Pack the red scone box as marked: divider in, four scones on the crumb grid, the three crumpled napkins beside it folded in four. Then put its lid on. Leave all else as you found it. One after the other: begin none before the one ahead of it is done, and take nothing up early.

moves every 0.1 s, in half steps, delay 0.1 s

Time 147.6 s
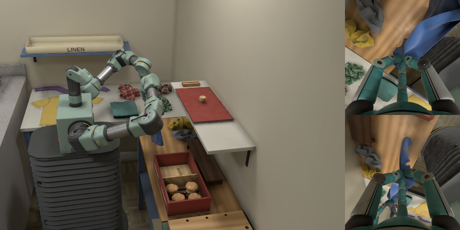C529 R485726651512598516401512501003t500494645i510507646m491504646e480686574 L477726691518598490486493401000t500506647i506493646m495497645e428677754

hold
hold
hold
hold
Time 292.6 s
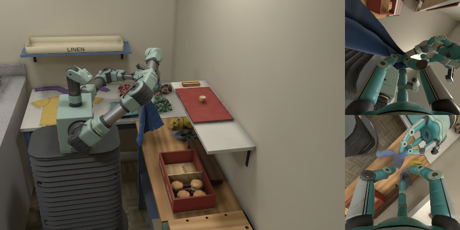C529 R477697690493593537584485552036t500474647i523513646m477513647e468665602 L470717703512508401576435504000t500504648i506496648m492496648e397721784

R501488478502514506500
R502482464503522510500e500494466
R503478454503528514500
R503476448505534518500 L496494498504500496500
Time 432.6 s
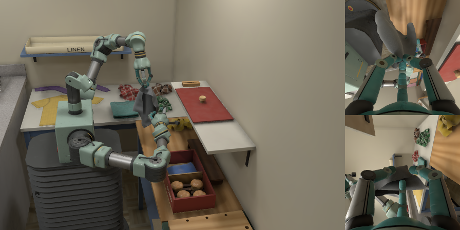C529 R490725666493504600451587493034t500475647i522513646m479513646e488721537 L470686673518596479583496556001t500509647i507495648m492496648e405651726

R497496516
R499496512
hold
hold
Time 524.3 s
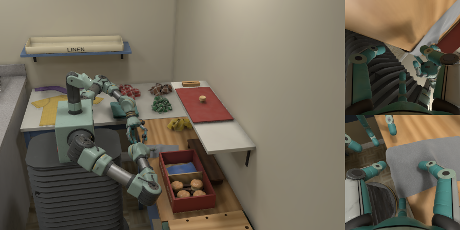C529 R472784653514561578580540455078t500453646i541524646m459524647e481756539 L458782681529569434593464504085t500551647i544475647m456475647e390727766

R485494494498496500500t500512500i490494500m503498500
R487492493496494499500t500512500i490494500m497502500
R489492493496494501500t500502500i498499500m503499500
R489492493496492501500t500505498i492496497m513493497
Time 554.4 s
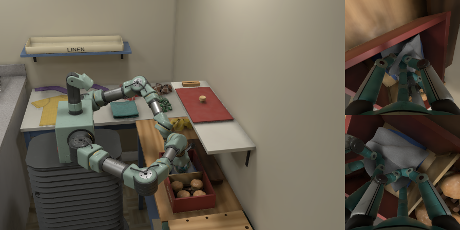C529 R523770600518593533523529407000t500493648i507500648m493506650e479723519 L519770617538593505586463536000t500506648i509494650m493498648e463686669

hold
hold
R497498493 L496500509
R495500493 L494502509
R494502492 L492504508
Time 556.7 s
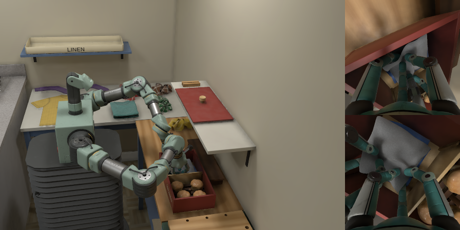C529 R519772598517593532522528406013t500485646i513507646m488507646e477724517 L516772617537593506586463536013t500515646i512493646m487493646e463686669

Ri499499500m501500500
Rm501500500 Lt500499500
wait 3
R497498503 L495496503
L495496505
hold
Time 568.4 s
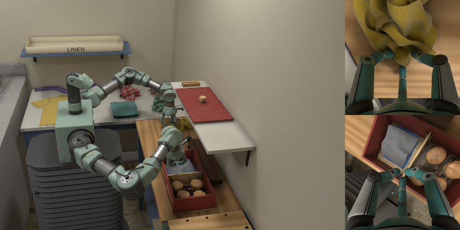C529 R513746583515589543520540410013t500486646i513507646m487507646e465715503 L507782729504600501567498426043t500530646i526485647m475486647e438702742

Lt500495500i496503500m505503500
Lt500495500i495502500m505503500
Lt500495500i495502500m505503499
Lt500495500i495502500m505503499
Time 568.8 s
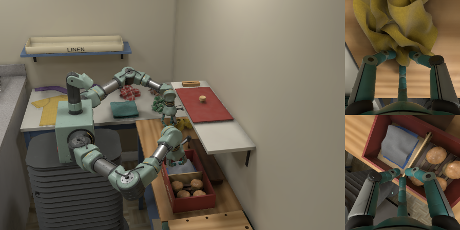C529 R513746583515589543520540410013t500486646i513507646m487507646e465715503 L507782729504600501567498426031t500524646i521488647m480489647e438702742

Lt500495500i495503500m505503500
Lt500495500i495503500m504502500
Lt500495500i495503500m504502500
Lt500495500i495503500m505503500
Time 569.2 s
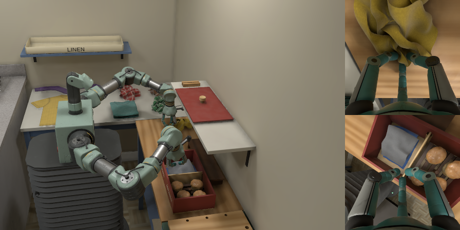C529 R513746583515589543520540410013t500486646i513507646m487507646e465715503 L507782729504600501567498426019t500518647i516491647m486492647e438702742

Lt500495500i495503500
Lt500495500i495503500m505503500
Lt500495500i495503500m506503500
Lt500494500i494504499m506503499
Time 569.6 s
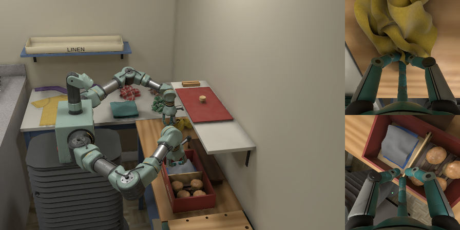C529 R513746583515589543520540410013t500486646i513507646m487507646e465715503 L507781729504600501567498426008t500512647i511494648m490494648e438702742

Lt500494500i493504499m507504499
Lt500497499i496502498m508505498
Lt500496498i495504497m505503497
Lt500489494i486509491m514508491
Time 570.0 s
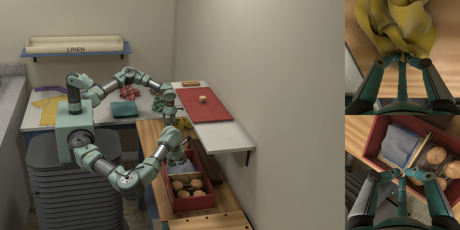C529 R513745583515589543520540410013t500486646i513507646m487507646e465715503 L507781729504600501567498426005t500510648i511494649m492495650e438702742

Lt500482491i477513486m521512485
Lt500478488i472516481m526515480
Li473516481
hold
hold
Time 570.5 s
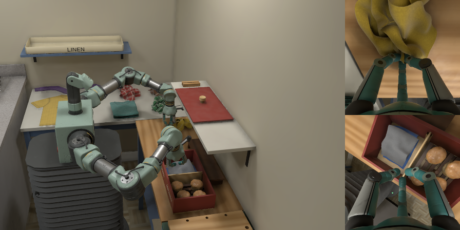C529 R513746583515589543520540410013t500486646i513507646m487507646e465715503 L507781729504600501567498426003t500508647i509494649m492495649e438702742

R495496503502502502500t500491500i508504500m493504500 L496496501501500496500
R492494506503502503500t500489500i509505500m491505500 L496492499502500490500
R487492511507502506500 L494484499504500482500
R484490517511500507500 L493476496505500479500
R481490520514500509500 L489466495506500475500
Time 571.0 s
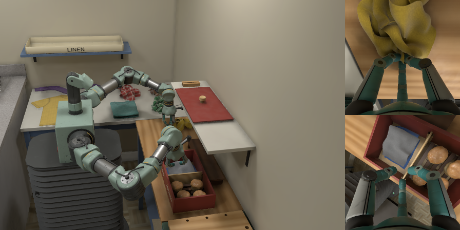C529 R513745584514588544518542411030t500476646i520511646m480511646e465715503 L507780729508600502567496425003t500508647i509494649m492495649e436701744

R481490522516502510500i501501500 L483460492506500475500
R481488522518502510500 L473454486503500480500
R479488522518502510500 L461448481501500488500
R479488522518502510500 L454448475
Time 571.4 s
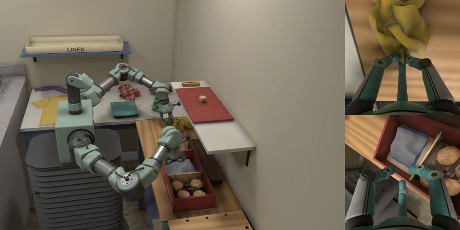C529 R509743588509584553514552416034t500475646i522513646m478512646e465717503 L504773728523597505565488425003t500508647i509494649m492495649e425697750

R480488524518502510500 L451448472500500498500
R482488525518502510500 L449452470500500498500
R482486525518500510500 L449452470
R483486523516500512500 L449450470500500498500e469468503
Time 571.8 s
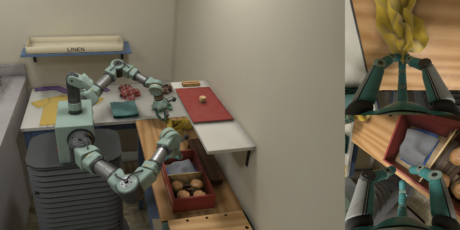C529 R507742592505579561511560421034t500475646i522513646m478512646e465719502 L497766724525597505565487425003t500508647i509494649m492495649e420693751

R484486523515500514500 L454448469
R484488523515500516500 L458444468
R484488525515500516500 L462442467498500500500
R484486525515500514500 L467440466496500501500
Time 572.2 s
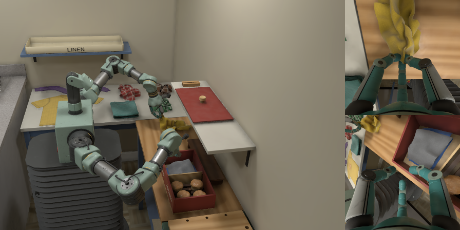C529 R504740596499573568505568427034t500475646i522513646m478512646e465721503 L489757718526596506565486425003t500508647i509494649m492495649e415688752

R484486525513500515500 L470440462494500501500
R484484525513500515500 L474440461
R484484525513500515500 L477440458496500501500
R484486525515500516500 L479440458496502501500
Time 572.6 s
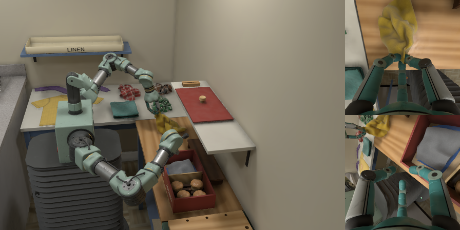C529 R501737601493567574499574433034t500475646i522513646m478512646e467723504 L484747712526596503565484426003t500508647i509494649m492495649e411683751

R486486524515500516500 L479442456
R486486524513500515500 L483440457496502501500
R486484526513500513500e510508510 L485440458496500501500
R484486525513500515500e506508508 L487438460494500501500e501466478
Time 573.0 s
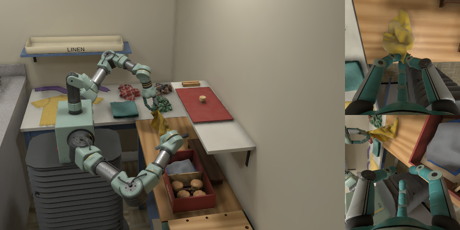C529 R499735606486559580491579440034t500475646i522513646m478512646e468726506 L481736704526597500564483425003t500508647i509494648m492495649e411677748

R484484525515500516500 L487438460494500501500
R484484525515500516500 L488434462
R486484526515500514500 L488434462495500503500
R486486526513500515500 L490432465495502503500
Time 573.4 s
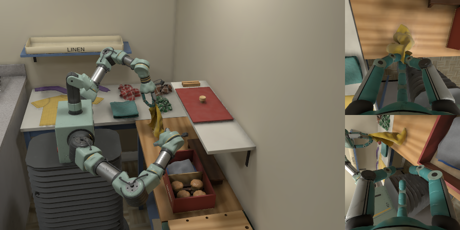C529 R497732609482551584484583446034t500475646i522513646m478512646e469727507 L479727698526597498565481426003t500508647i509494648m492495649e410672745

R486484526513500515500 L491432467493502503500
R486484526513500515500 L493432470
R486484526513500515500 L493432470493500503500
R486482526515500516500 L493430470495500503500
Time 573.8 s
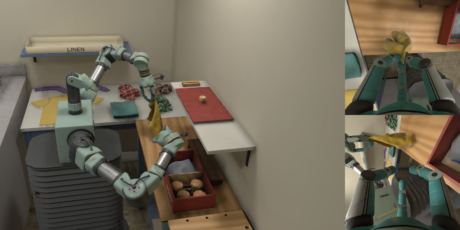C529 R494730614478543587477585452034t500475646i522513646m478512646e470730508 L478716692524597494564480426003t500508647i509494648m492495649e410667741

R486484526515500516500 L493430470495500503500
R486482526515500516500 L494430472495500503500
R486484524513500515500 L494430472493500503500
R488482526513500515500 L496430474
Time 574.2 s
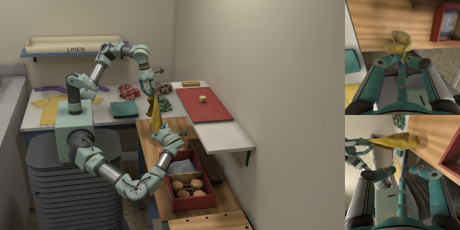C529 R492727619474532591468586461034t500475646i522513646m478512646e472733511 L477703686522597491565479427002t500508647i509494648m492495649e411660734

R488482526513500513500 L498430475496502501500
R488484524513500513500 L499434477496502501500
R489484520512502511500 L499442479
R492488517510502510500 L497454485496500501500
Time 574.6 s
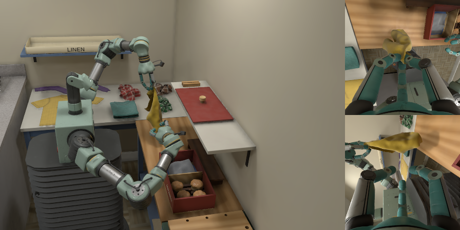C529 R490724623471522593461586467034t500475646i522513646m478512646e473737513 L476691681521597488564477427002t500508647i509494648m492495649e411655729

R493490513506500508500 L498466489498500502500
R494494509 L499480496
L498490500
R498498502
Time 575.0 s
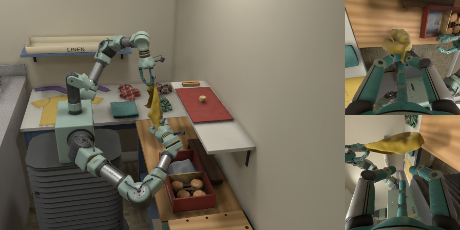C529 R490723625471518594457585471034t500475646i522513646m478512646e473738514 L477686680520597487565477427002t500508647i509494648m492495649e412654726

hold
hold
hold
hold
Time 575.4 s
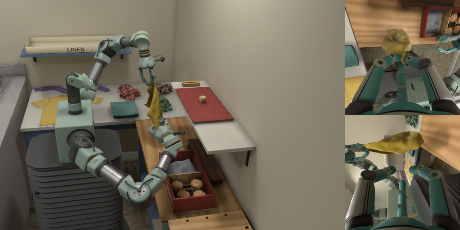C529 R490723625471518594457585471034t500475646i522513646m478512646e473738514 L477686680520597487565477427002t500508647i509494648m492495649e411654726

hold
hold
hold
hold
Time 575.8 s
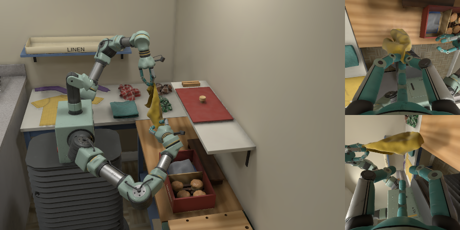C529 R490723625471518594457585471034t500475646i522513646m478512646e473738514 L477686680520597487565477427002t500508647i509494648m492495649e411654726

hold
L498498502
hold
hold
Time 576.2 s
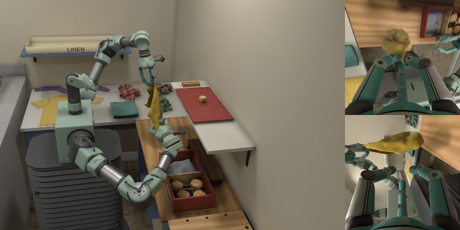C529 R490723625471518594457585471034t500475646i522513646m478512646e473738514 L477686680520597487565477427002t500508647i509494648m492495649e411654726

hold
hold
hold
hold
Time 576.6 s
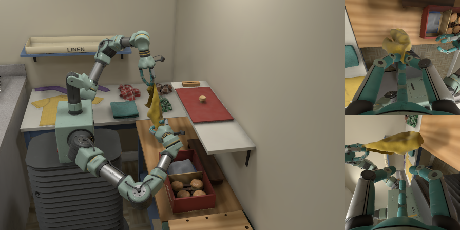C529 R490723625471518594457585471034t500475646i522513646m478512646e473738514 L477686680520597487565477427002t500508647i509494648m492495649e411654726

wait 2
R497498503 L496496499500496500500
L495494497500494500500
R498498508502500500500 L493490494500488500500
R498498508 L492488490498484500500e495488487
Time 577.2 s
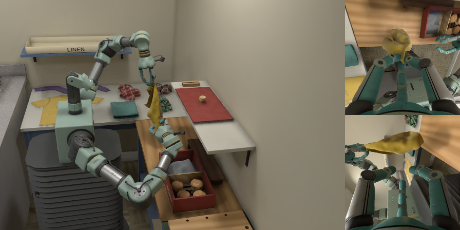C529 R490723626471518594457585470034t500475646i522513646m478512646e474738514 L476685680520597487566477429002t500508647i509494648m492495649e411653726

R499500512504498501500 L492486488498480500500
R499500512 L491484488498478500500
R499500514504498501500 L491484488500478500500
R501498513 L491484488500476500500
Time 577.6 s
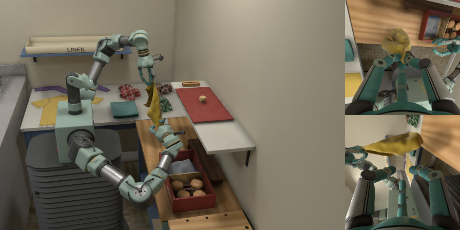C529 R490723627470516594457585472034t500475646i522513646m478512646e474739516 L476684678521597489573476436002t500508647i509494648m492495649e410651724

R499500512504498501500 L493484486500476500500
R499498512 L493484486500476498500
R499500514504498501500 L492484488498478500500
R499498514 L491484488498478500500
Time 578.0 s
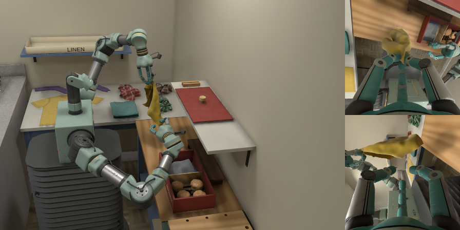C529 R490723630469514594456586473034t500475646i522513646m478512646e476741518 L475681675523597492582476448002t500507647i509494648m492494649e409648720

R499500514504498501500 L491484488498478500500
R499500512 L491484486500476500500
R499500512503498503500 L491484486500476500500
R499500512 L491484486500476500500
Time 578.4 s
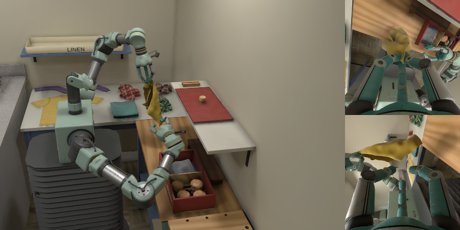C529 R491724632468512594456586474034t500475646i522513646m478512646e477742520 L474678673524597495588476460002t500507647i509494648m492494649e408646717

R499500512504498501500 L492482488500476500500
R499500514 L492482488498476500500
R499500514504498501500 L492484488498476500500
R499498514 L491484486498478500500
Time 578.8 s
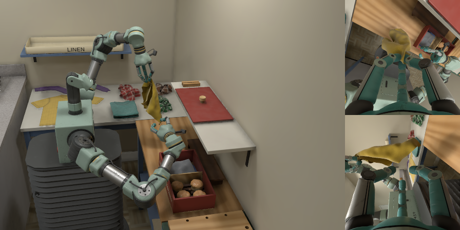C529 R491724634467510594456586475034t500475646i522513646m478512646e478744522 L473676671525597498593476473002t500507647i509494648m492494649e407644713

R499500512504498501500 L491484488500478500500
R499498512 L491482486500478500500
R499500512504498501500 L491484486500476498500e512496484
R499498514 L491484486500476500500
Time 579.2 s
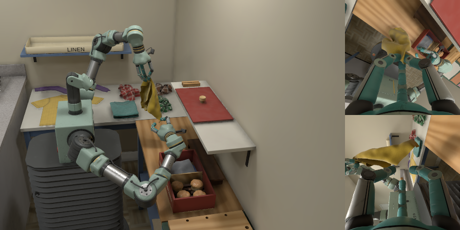C529 R491724636466508594456586476034t500475646i522513646m478512646e478745524 L472674669525597500596476485002t500507647i509494648m492494649e406642710

R499500514503498503500 L492484488498476500500
R499500514 L492484488498476500500
R499500512504498501500 L491484488498476500500
R499500512 L491484488500476500500
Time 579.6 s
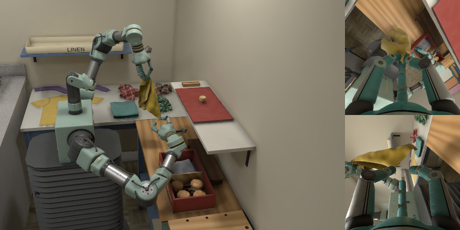C529 R491725638465506593455586478034t500475646i522513646m478512646e479746527 L471671666525597504597475501002t500507647i509494648m492494649e407641707

R499500514504498501500 L491484488500478500500
R499500514 L492484488500478500500
R499500514 L492484488500478500500
R499498512502500500500 L493484486498476500500
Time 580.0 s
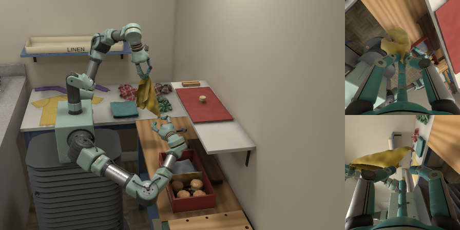C529 R492725640464504593454586479034t500475646i522513646m478512646e480748529 L470669664524597507596475514002t500507647i509494648m492494649e406639702

R499498512504498501500 L491484486498476500500
R499500512 L491484488498476498500
R499500512504498501500 L492484490500478500500
R499500512 L494486490500480500500
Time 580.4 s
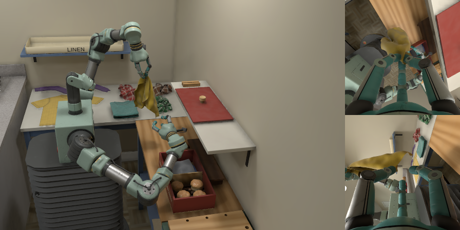C529 R492725642463502593454587480034t500475646i522513646m478512646e481749531 L469666662523597509593475527002t500507647i508494648m492494649e406637697

L494488490500486500500
R498498508502500500500 L494492492500490500500
hold
hold
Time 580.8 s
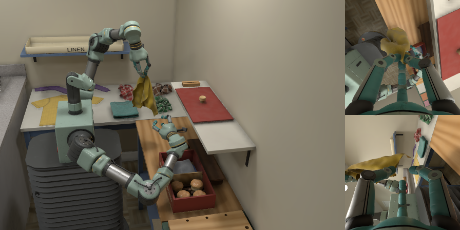C529 R492725644462500593454587481034t500475646i522513646m478512646e481750533 L468664660522597511590475535002t500507647i508494648m493494649e405636694

hold
hold
hold
hold
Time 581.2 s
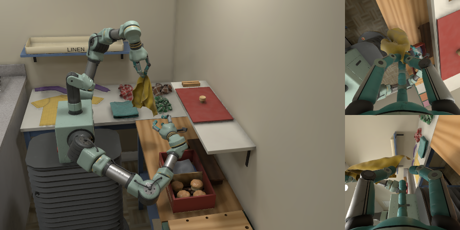C529 R492725644463500593454587481034t500475646i522513646m478512646e481750533 L468664660522597512590475536002t500507647i508494648m493494649e405636694

hold
hold
hold
hold
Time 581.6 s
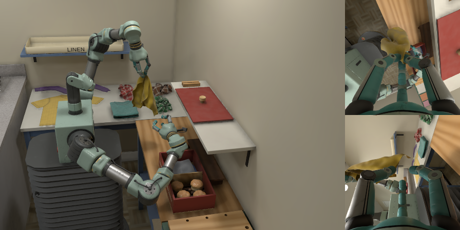C529 R492725644463500593454587481034t500475646i522513646m478512646e481750533 L468664660522597512590475536002t500507647i508494648m493494649e405636694

hold
hold
hold
hold
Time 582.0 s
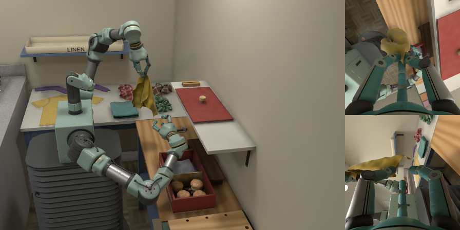C529 R492725644463500593454587481034t500475646i522513646m478512646e481750533 L468664660522597512590475536002t500507647i508494648m493494649e405636694

hold
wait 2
R499498506498498500500
R497498512
R499498520497496497500
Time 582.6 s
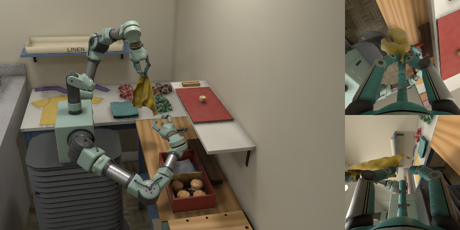C529 R492726644462500593454587481034t500475646i522513646m478512646e481750533 L468664660522597512590475536002t500507647i508494648m493494649e405636694

R499498524495494497500
R499498531493494496500
R498498534493492496500
R498498536493492496500
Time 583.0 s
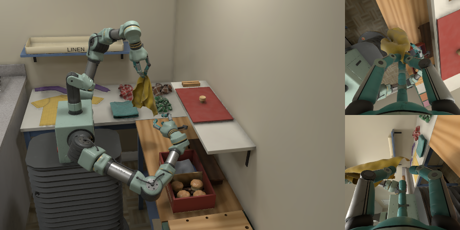C529 R493726648459504591456587477034t500475646i522513646m478512646e484748537 L468664660522597512590475536002t500507647i508494648m493494649e405636694

R496498536493492496500
R496498536493492496500
R494498536493494496500
R492498537493492496500
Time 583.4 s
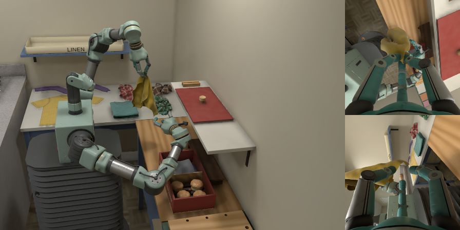C529 R492726655454509588459586470034t500475646i522513646m478512646e488744545 L468664660522597512590475536002t500507647i508494648m493494649e405636694

R490500535493494496500
R488498534
R486500534 L498498502
R486500534
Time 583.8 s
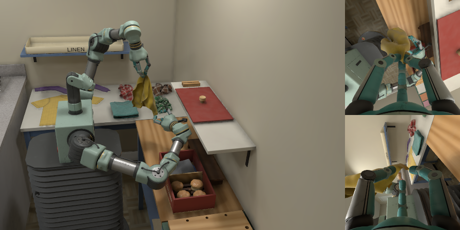C529 R491726661452512587462586466034t500475646i522513646m478512646e490742551 L468665660522597512590475536002t500507647i508494648m493494649e405636694

R486500534500500500500
R486500534
R484500533
R484500533
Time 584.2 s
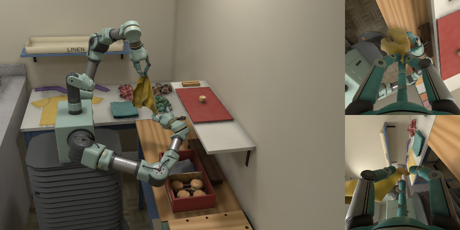C529 R489727666452512587462586466034t500475646i522513646m478512646e490742554 L468665660522597512590475536002t500507647i508494648m493494649e405636694

R481500530
R482498527
R483498523
R485498519
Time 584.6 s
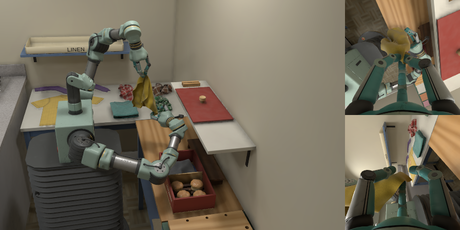C529 R486727671452512587461586466034t500475646i522513646m478512646e491743558 L468665660522597511590475536002t500507647i508494648m493494649e405636694

R489498514
hold
hold
R496498499
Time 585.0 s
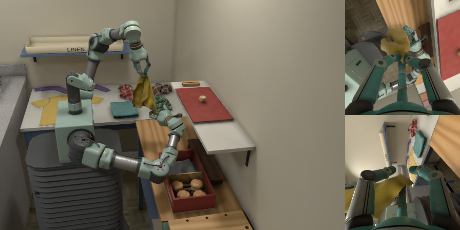C529 R485727674452512587462586466034t500475646i522513646m478512646e491743560 L468665660522597511590475536002t500507647i508494648m493494649e405636694

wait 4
R498498500
hold
hold
R497496497t500504500i496498500m504498500
R495496497
R493494494t500504500i496498500
R493494496t500504500i496497500m504498500
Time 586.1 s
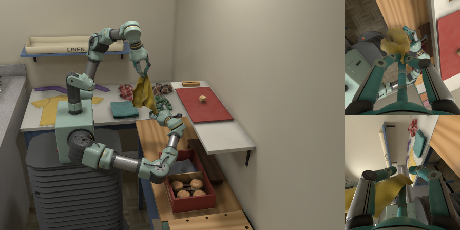C529 R485727673452512587461586466028t500478646i519511646m481511646e491743560 L468665660522597511590475536002t500507647i508494648m493494649e405636694

R493494496t500504500i496497500m504498500
R493494496t500504500i496497500m504498500
Rt500504500i496498500m504498500
R495496497t500504500i496498500m504498500
